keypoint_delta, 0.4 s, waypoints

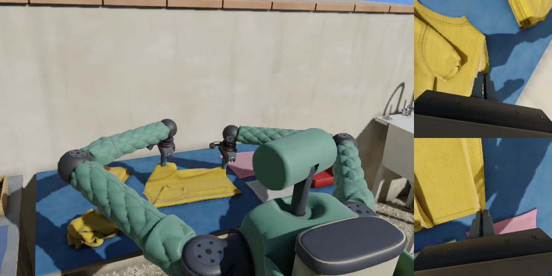R 135 872 1580, -10 97 23, -38 -25 89, 4. L -166 816 1477, -11 97 23, -38 -26 89, 4. Base. Camera 1736, 2 41 91, 100 -5 0

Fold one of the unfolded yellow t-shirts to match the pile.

R517506463482490537486487527 L527507436485481536487492531
